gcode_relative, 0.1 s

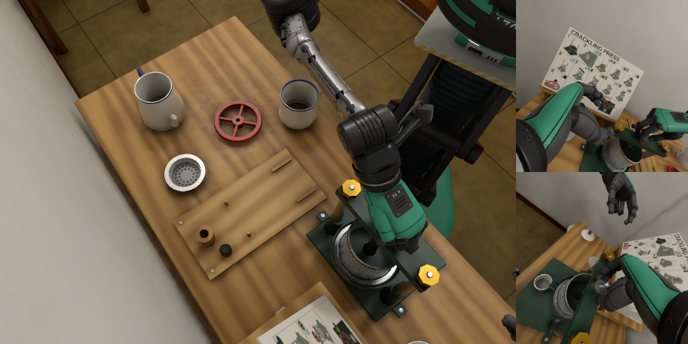R 508 16 257, 0 0 -100, 33 94 0, 24, tips 13 26 124, 23 64 125, 6 66 125, -9 41 57, -21 41 52. L 528 209 322, 15 -89 -42, -99 -17 0, 53, tips 14 -13 125, 23 -80 126, 6 -81 126, -10 -40 66, -21 -39 60. Base. Camera 791 -35 917, -33 -27 -91, -58 81 -3

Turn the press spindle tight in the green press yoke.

T1 G91 G1 X0.0 Y-0.3 Z-0.5 A0.0 B0.1 C-5.9 S9.2
